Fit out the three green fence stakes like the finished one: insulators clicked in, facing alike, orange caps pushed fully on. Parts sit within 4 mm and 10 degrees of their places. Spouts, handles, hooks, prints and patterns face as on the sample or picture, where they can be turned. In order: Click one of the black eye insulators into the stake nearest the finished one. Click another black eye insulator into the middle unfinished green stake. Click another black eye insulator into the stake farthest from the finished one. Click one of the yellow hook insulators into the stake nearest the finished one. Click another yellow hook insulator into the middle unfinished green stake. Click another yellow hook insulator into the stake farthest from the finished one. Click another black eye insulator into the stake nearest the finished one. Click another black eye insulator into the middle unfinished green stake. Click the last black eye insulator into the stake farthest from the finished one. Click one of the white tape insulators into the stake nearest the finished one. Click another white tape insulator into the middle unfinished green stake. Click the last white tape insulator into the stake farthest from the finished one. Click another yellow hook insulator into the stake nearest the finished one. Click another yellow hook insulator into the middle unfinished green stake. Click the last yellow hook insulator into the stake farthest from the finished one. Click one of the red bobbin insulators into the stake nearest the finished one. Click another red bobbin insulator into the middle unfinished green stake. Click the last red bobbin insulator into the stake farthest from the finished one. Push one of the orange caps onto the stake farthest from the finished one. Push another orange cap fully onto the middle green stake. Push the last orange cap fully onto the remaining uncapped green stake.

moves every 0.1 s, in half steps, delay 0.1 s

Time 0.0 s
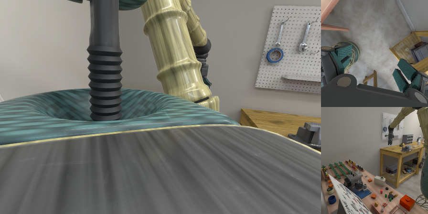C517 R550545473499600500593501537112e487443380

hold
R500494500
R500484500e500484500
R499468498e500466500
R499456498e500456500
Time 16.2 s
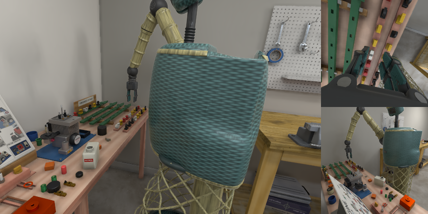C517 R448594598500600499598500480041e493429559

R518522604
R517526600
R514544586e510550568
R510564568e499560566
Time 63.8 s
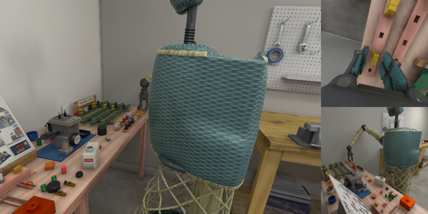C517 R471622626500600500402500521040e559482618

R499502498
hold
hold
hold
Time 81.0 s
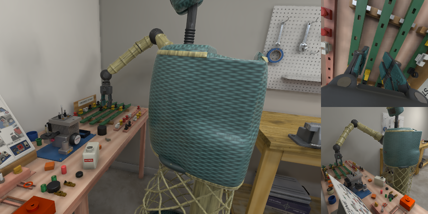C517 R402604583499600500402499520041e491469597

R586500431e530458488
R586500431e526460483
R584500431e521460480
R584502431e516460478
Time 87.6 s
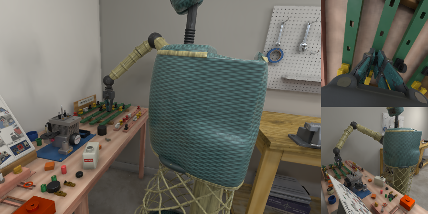C517 R401616594500600500402500520010e489476600

R501548497
R502550499
R502546499
R502524499e497510503
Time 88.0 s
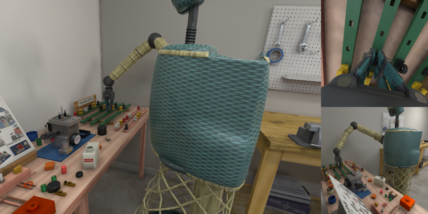C517 R401617594499600500402499520010e488477601

R502500499e507498502
R502494499e504494499
Re500498500
hold
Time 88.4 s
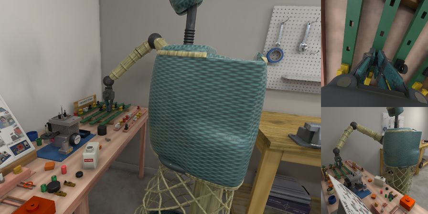C517 R401617594500600500402500520010e489476601

hold
R500498500
hold
hold
hold
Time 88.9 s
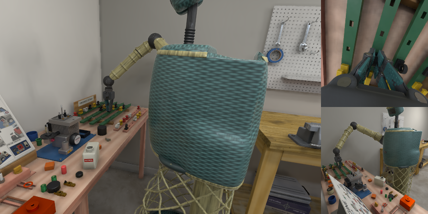C517 R401617594500600500402500520009e489476601

R500500500
hold
hold
hold
R500500500500500500530
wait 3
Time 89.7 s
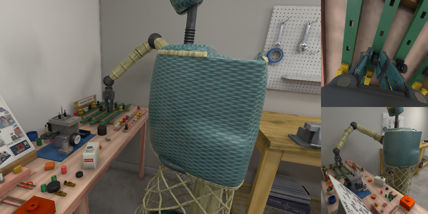C517 R401617594500600499402500520032e489477601

R501498497
R501482497
R501458497
R510444486502510499500
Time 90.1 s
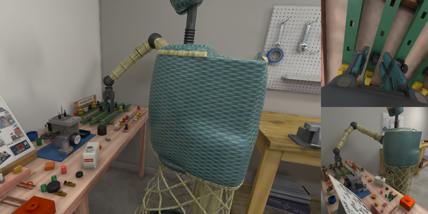C517 R402616594500600500402500520040e490476601

R525444466502522499500
R534460451500542500500
R538480443500564500500e499442460
R540494444500578500500
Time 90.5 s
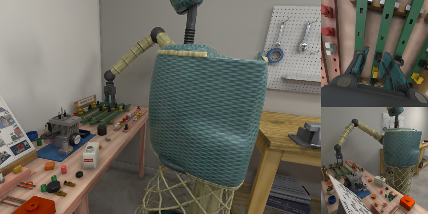C517 R406605588500600500407500537040e494465596

R540500444500580500500
R542500444500580500500
R542498442500582500500
R540498442500582500500
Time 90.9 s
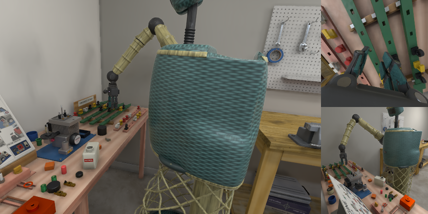C517 R415604576499600501444499583040e489451583

R540500444498582501500
R542502444497582499500
R540500444499580498500e469464415
R540500442500580500500e471468413
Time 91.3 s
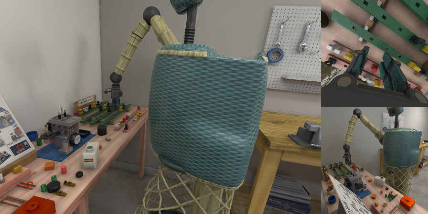C517 R424604563499600500502500600040e481440563

R540498442500580500500
R542498444500582500500
R542500444500580500500
R540500442498580501500
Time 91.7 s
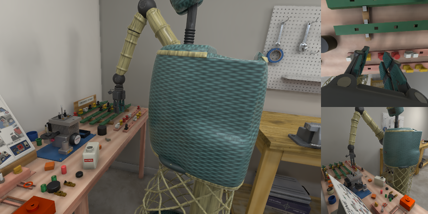C517 R432604551500600501559500580040e475433543

R540500442498580501500
R540502444500580500500
R540504444500580500500
R538512445498578501500
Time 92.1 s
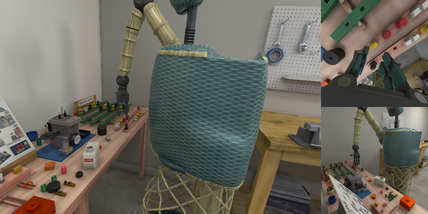C517 R441604539500600501595500532040e471430527

R539524447498572501500
R531544460498550501500
R517564475500522500500
R505566490
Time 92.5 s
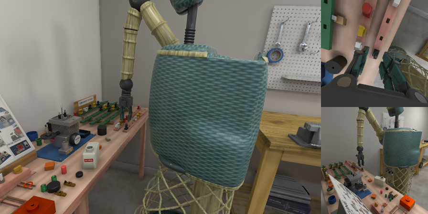C517 R449610528500600500598501481040e465433519

R501552497
R500532500498498501500
R502516499
R500506500
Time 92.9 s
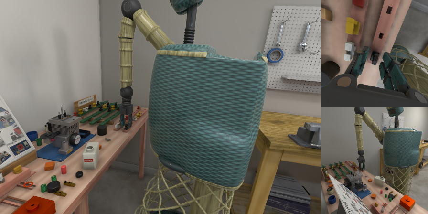C517 R450621526500600500598500479040e456443524

hold
R500502500
hold
R500500500
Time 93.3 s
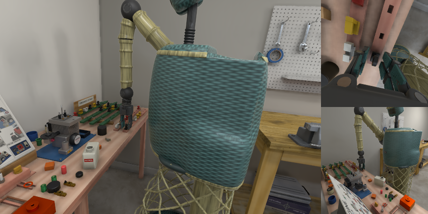C517 R450622526500600500598500479040e455444525

hold
R501498497500500500460
hold
R500500500
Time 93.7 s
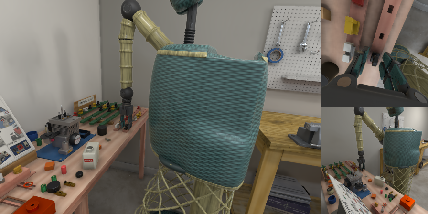C517 R450622526500600500598500479033e455444525

hold
hold
R500490500
R500470500
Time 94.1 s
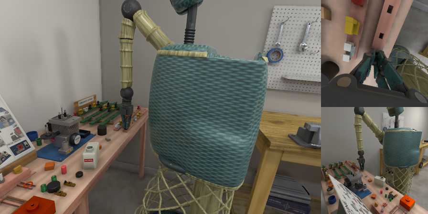C517 R450622526500600500598500479009e455443525

R499440503
R498416507
R488418527
R472436556e555456500
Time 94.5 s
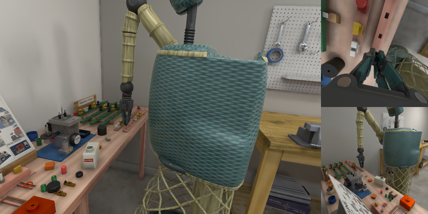C517 R450610527499600500598501479009e465433520

R461462579e532482525
R457484591e512502540
R457496593e496514546
R457498591e493518547
